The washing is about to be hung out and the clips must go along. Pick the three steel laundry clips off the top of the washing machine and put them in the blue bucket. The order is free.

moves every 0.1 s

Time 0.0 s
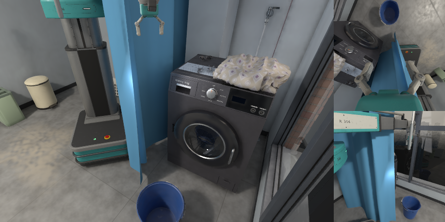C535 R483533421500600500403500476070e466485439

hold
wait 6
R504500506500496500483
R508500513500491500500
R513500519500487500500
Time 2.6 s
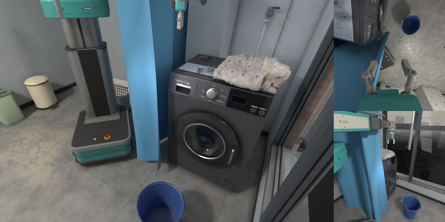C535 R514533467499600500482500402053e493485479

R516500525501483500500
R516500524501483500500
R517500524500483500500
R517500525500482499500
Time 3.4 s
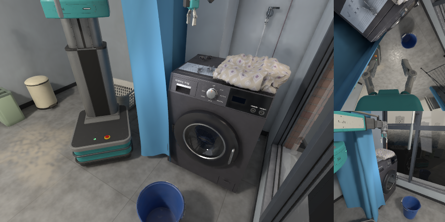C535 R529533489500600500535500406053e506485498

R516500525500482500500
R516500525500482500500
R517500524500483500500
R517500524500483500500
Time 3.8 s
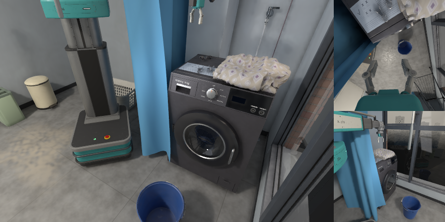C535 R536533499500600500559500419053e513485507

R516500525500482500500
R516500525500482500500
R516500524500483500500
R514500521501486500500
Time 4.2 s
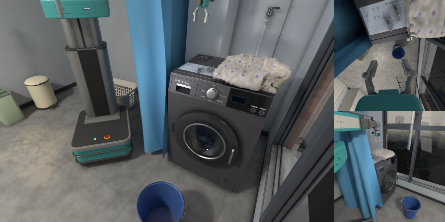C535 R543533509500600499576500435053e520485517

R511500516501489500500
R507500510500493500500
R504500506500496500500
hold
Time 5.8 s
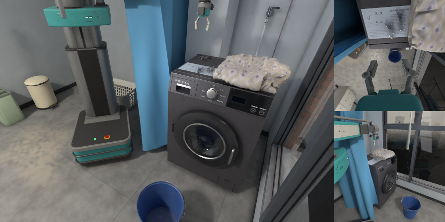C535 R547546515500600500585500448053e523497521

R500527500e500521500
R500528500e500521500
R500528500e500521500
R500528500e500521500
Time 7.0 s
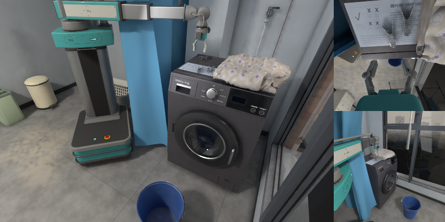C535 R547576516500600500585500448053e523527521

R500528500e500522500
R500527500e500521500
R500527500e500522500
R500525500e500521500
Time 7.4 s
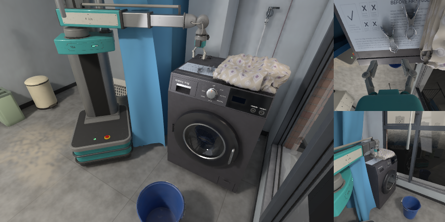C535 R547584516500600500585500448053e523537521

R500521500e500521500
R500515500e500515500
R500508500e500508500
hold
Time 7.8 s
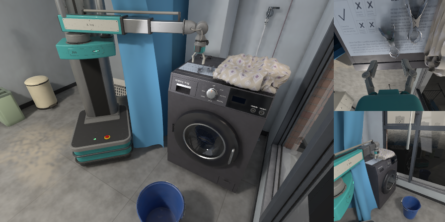C535 R547592516500600500585500448053e523544521

hold
R500499500
R500499500500499500491
R503499502500496500500
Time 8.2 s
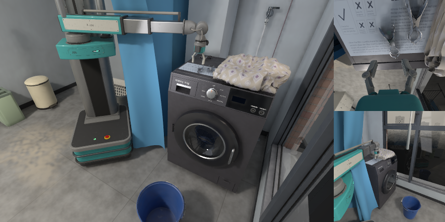C535 R547592516500600500586500448053e523543521

R507500505500493500500
R509500508500491500500
R509500508500490500500
R507500506500492500500
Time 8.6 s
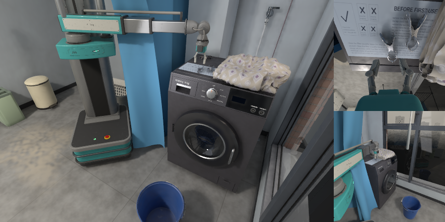C535 R551592518500600500592500460044e527543524

R504500504500495500500
R502500502
hold
hold
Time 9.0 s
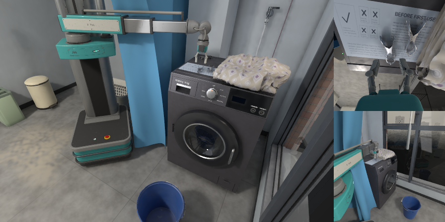C535 R552592519500600500593500464044e528543525

hold
hold
hold
hold
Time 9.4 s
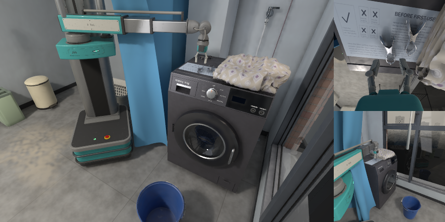C535 R552592519500600500593500464044e528543525

hold
hold
hold
hold
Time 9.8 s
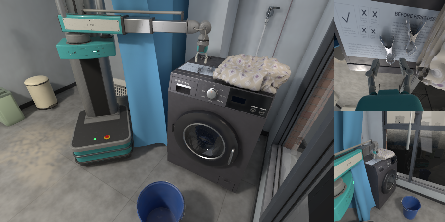C535 R552592519500600500593500464044e528543524

hold
hold
hold
hold
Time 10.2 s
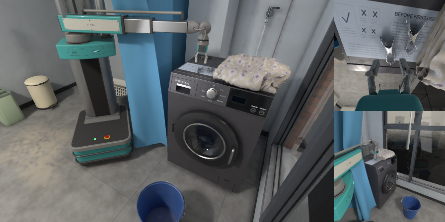C535 R552592519500600500593500464044e528543524

hold
hold
hold
hold
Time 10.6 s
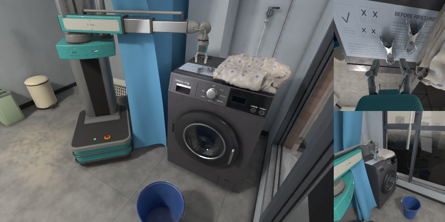C535 R552592519500600500593500464044e528543524

hold
hold
hold
hold
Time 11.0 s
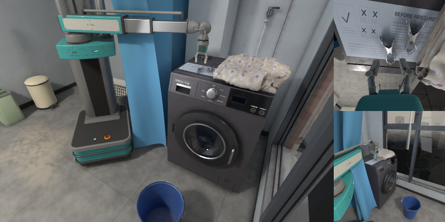C535 R552592519500600500593500464044e528543524

hold
hold
hold
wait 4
R500501500
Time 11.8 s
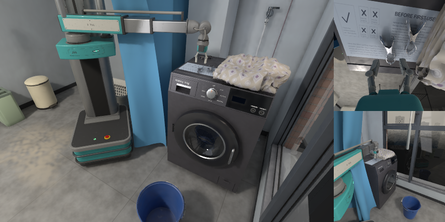C535 R552592519500600500593500464044e528543524

R500507500e499507500
R500515500e499515500
R500521500e499520500
R500523500e499522500
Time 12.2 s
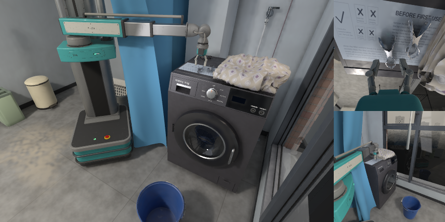C535 R552598519500600500593500464044e528549524

R500520500e500520500
R500513500e500513500
hold
hold
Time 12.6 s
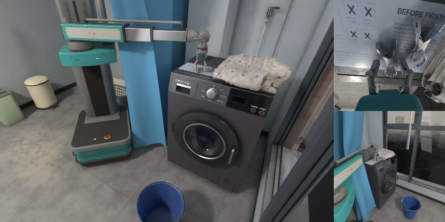C535 R552604519500600500593500464044e528555524

hold
R500500500
hold
hold
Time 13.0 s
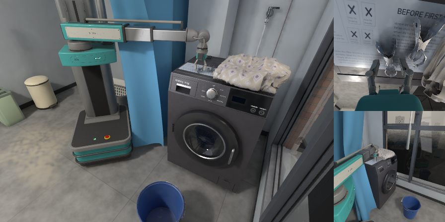C535 R552604519500600500593500464044e528555524

hold
hold
hold
hold
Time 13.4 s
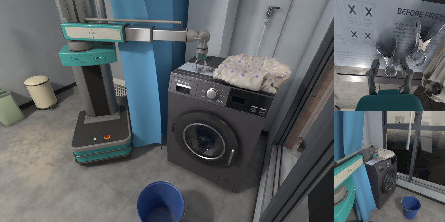C535 R552604519500600500593500464044e528555524

hold
hold
R501500500500495500497
R502500499500491500472
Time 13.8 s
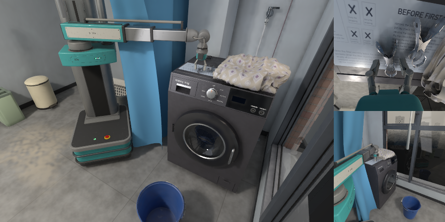C535 R552604519500600500594500467044e528555524

R501500499500493500500
R500500500
hold
hold
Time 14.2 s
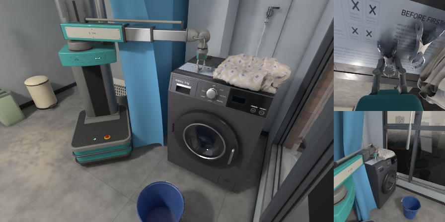C535 R552604519500600500596500473018e528555524

hold
R500500500500500500497
hold
hold
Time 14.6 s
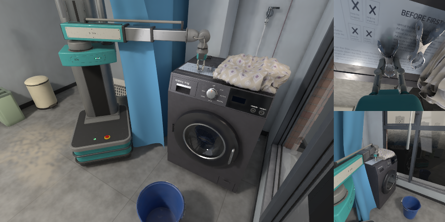C535 R552604519500600500596500473017e528555524

hold
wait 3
R500495500e500495500
R500487500e500487500
R500479500e500481500
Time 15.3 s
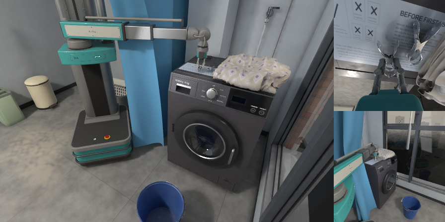C535 R552600519500600500596500473017e528553524

R500475500e500478500
R500477500e500478500
R500481500e500482500
R500490500e500491500
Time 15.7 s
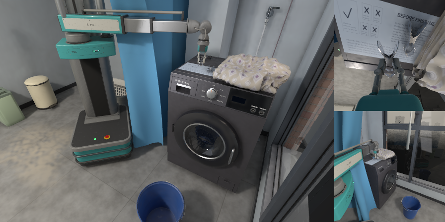C535 R553591519500600500596500473017e528543524

hold
hold
hold
hold
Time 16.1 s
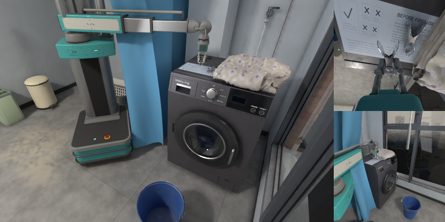C535 R553591519500600500596500473017e529543524

hold
R494500488
R488500475
R483500462
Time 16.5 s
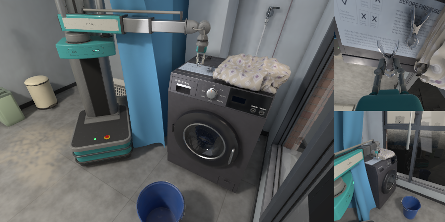C535 R549591512500600500596500473017e526543520

R479500454
R477500450
R477500450
R477500450
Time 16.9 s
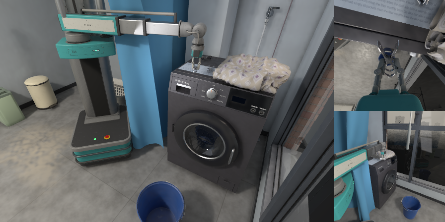C535 R540591493500600500596500472017e517543501

R477500450
R477500450
R478500450
R477500450
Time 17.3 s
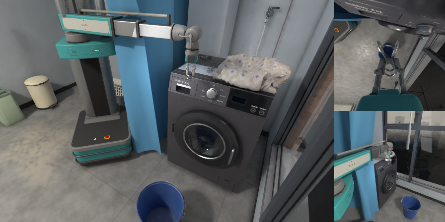C535 R530591470500600500596500472017e508543482

R477500450
R477500450
R478500451
R478500451
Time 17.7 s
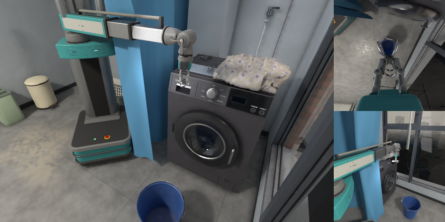C535 R518591446500600500596500473017e499543462

R477500450
R477500449
R477500450
R477500451
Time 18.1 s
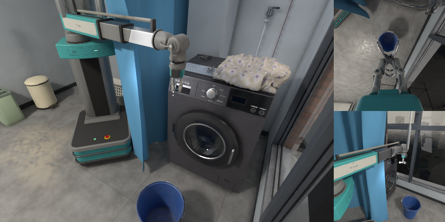C535 R508591423500600500596500473017e491543442

R477500451
R478500450
R478500450
R477500450
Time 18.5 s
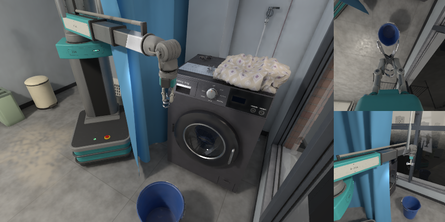C535 R499591404500600500596500473017e483543422

R477500451
R481500459
R485500468
R490500479
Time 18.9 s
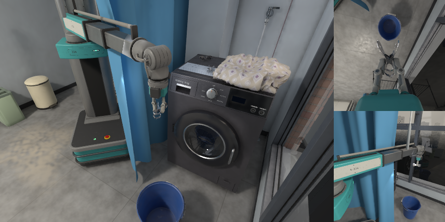C535 R491591386500600500596500473017e476543405

R494500488
R498500496
hold
hold
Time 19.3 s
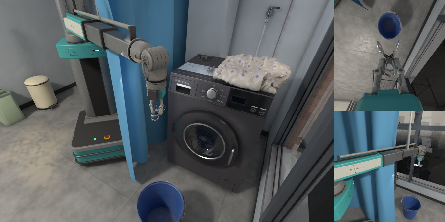C535 R489591382500600500596500473017e475543403

hold
hold
R500502500
R500505500
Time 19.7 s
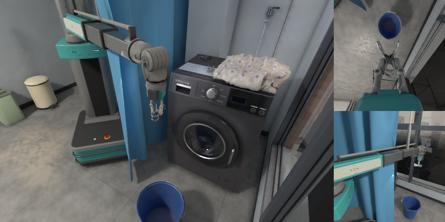C535 R489592382500600500596500473017e475543403

R500508500e501509500
R500511500e501512500
R500515500e501515500
R500518500e501518500
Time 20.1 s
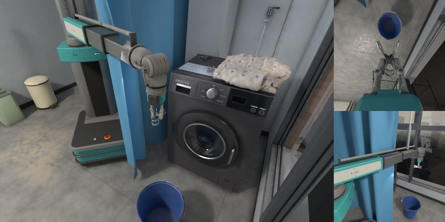C535 R489598382500600500596500473017e475548403

R500521500e501520500
R500523500e501521500
R500526500e501522500
R500528500e500522500
